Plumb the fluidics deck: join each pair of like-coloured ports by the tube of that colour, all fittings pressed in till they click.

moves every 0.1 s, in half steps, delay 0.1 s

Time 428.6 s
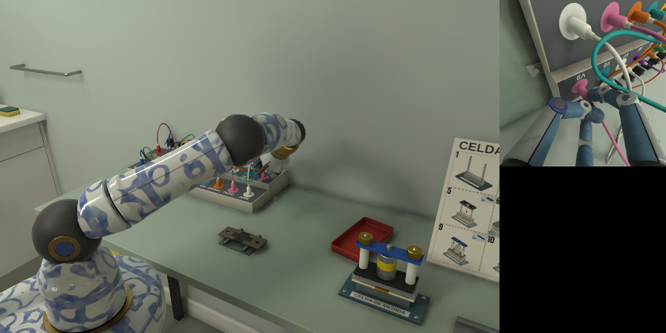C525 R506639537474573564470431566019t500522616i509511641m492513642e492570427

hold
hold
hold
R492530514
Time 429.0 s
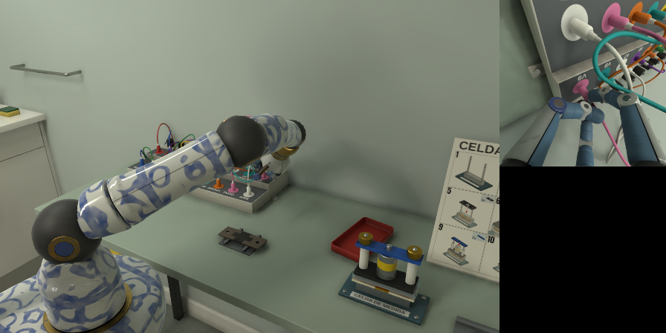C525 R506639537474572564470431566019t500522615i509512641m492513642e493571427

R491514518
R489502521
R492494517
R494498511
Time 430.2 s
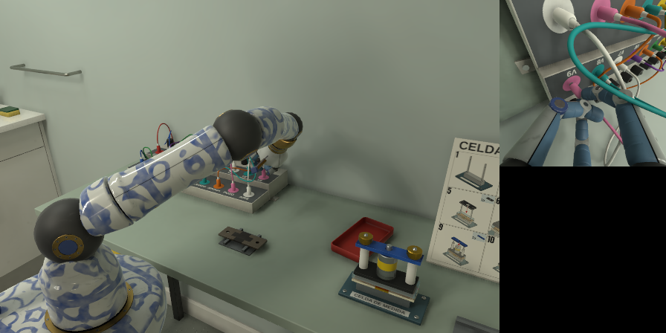C525 R504637540473574561470433568010t500522617i508502639m491503640e490569431

R502520494
R502524497
R501524498t500499504
hold
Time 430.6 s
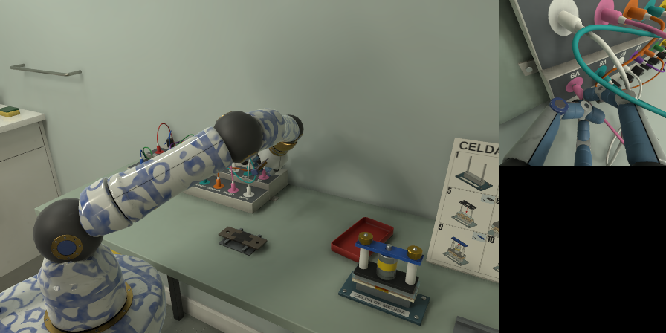C525 R505638539473574562470433567013t500523616i509505639m492507640e491569430

Rt500498502
Rt500498501
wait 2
R500524503
R500528503
R500530503
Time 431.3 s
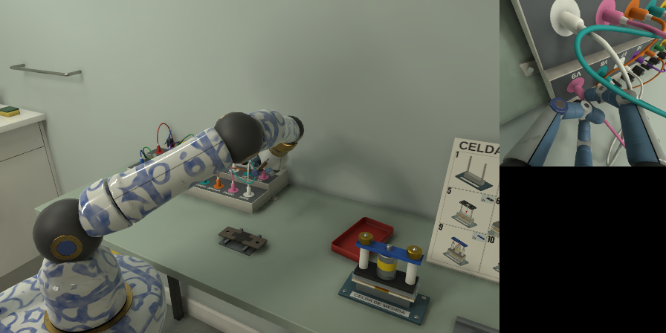C525 R505639539473574562470432567014t500523615i509506639m492508639e491570430

R500534500
hold
hold
hold
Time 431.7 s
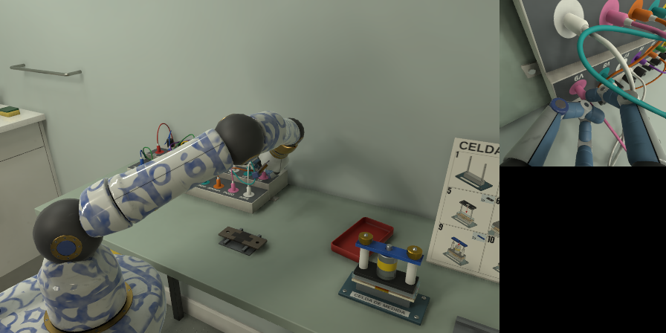C525 R505640539473574562470432567015t500522616i509508639m492510640e492570430

R499524502
R499522502
R498514506
R497504508
R495496509
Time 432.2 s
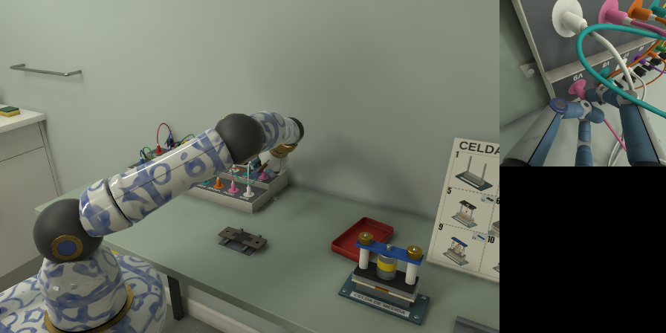C525 R505639540473574562470433568013t500522617i509505639m492507640e491570430

R497490508
R499492504t500500502
Ri488498492m512498492
R500496500
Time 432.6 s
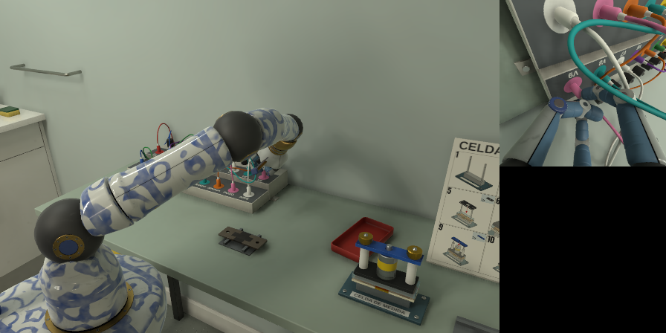C525 R504638541473575561470433568010t500521619i509501638m492503640e490569431

Rt500501498i488499491
Rm511499492
Ri507504502m492505502
Ri514509503m487508502
Rm487508501
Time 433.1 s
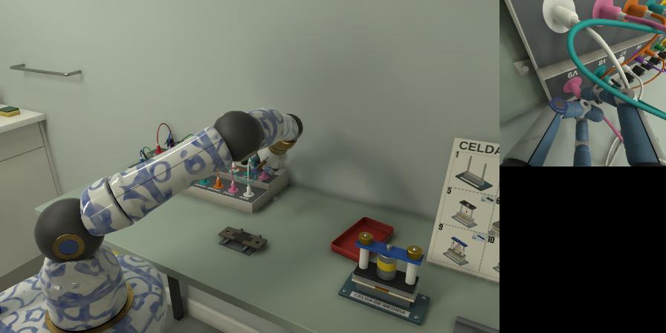C525 R504638541473574561470433568014t500522617i511502638m489505639e490569431

Rt500500501i511508505m489507504
Ri501503505m498502505
Rt500499502i496500504m504498504
Rt500499502i494499503m506497503
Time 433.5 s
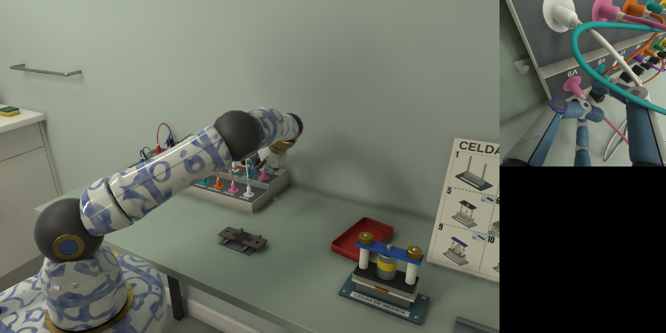C525 R504638541473574561470433568032t500522618i522511644m478512644e490569431

hold
hold
hold
Ri499500500
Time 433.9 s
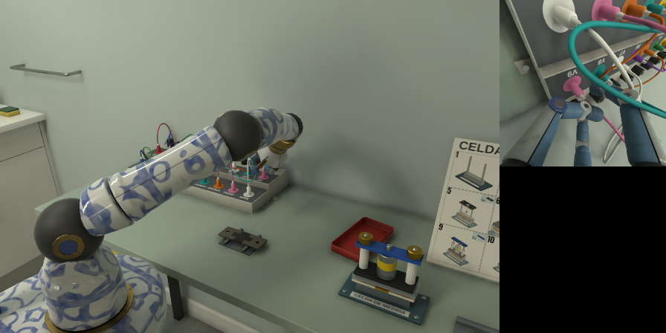C525 R504638541473574561470433568025t500522618i517510647m483510647e490569431

hold
hold
R500496497
R503490492
